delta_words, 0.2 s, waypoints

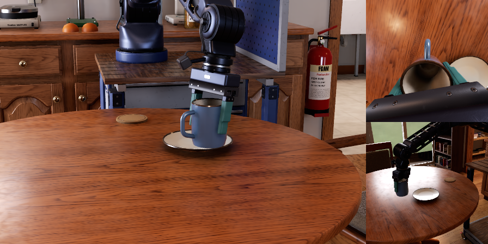R 57 347 1256, -14 98 -11, -67 -1 74, 79. Camera 447, 0 26 97, 100 0 0

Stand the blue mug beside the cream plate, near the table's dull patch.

R right 12 down 28 near 10 tipaway 0 close 10
